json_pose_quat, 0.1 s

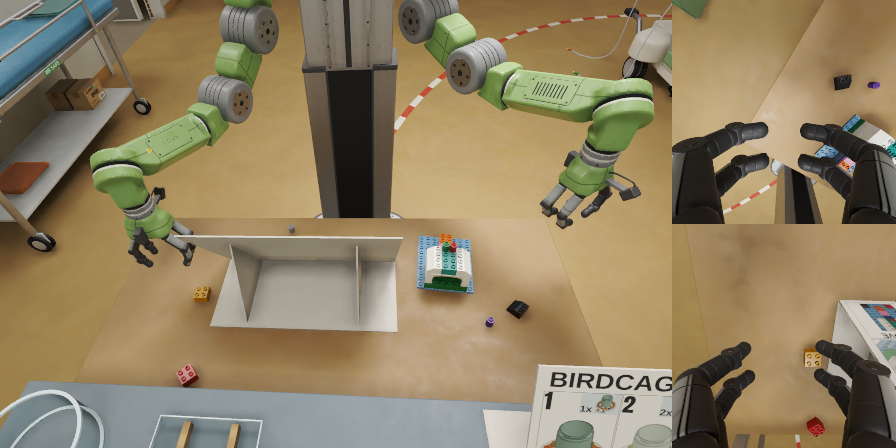R 512 -395 108, -1 0 -100, -4 100 1, 71, tips 19 -44 147, 18 43 147, -18 44 147, -18 -43 147. L 451 472 174, 0 0 -100, 52 -85 0, 30, tips 18 23 131, 18 -23 131, -18 -23 131, -18 23 130. Base. Camera 1059 73 802, -68 -10 -73, -7 100 -7
{"right": {"position": [0.512, -0.395, 0.108], "rotation": [0.007, 0.022, -1.000, -0.002], "gripper": 0.071, "thumb": [0.019, -0.044, 0.147], "index": [0.018, 0.043, 0.147], "middle": [-0.018, 0.044, 0.147], "ring": [-0.018, -0.043, 0.147]}, "left": {"position": [0.451, 0.472, 0.174], "rotation": [0.000, 0.963, 0.269, 0.002], "gripper": 0.030, "thumb": [0.018, 0.023, 0.131], "index": [0.018, -0.023, 0.131], "middle": [-0.018, -0.023, 0.131], "ring": [-0.018, 0.023, 0.130]}, "base": [0.000, 0.000, 0.000]}

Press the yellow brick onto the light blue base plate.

{"right": {"position": [0.555, -0.387, 0.069], "rotation": [0.001, 0.026, -1.000, 0.003], "gripper": 0.072, "thumb": [0.019, -0.045, 0.146], "index": [0.018, 0.044, 0.147], "middle": [-0.018, 0.043, 0.147], "ring": [-0.018, -0.044, 0.147]}, "left": {"rotation": [0.001, 0.963, 0.269, 0.001], "gripper": 0.031, "middle": [-0.018, -0.022, 0.131], "ring": [-0.018, 0.022, 0.130]}}
